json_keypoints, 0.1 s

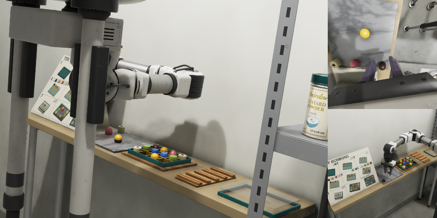R 520 336 75, 0 0 -100, -95 -32 0, 37. Camera -502 -987 440, 71 69 -17, 71 -70 12
{"arm": {"points": [520.4, 336.1, 194.5, 547.5, 344.6, 74.5, 493.4, 326.5, 74.6]}}

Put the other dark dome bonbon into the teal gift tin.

{"arm": {"points": [516.9, 372.7, 190.5, 545.1, 380.6, 70.7, 490.1, 365.3, 70.3]}}
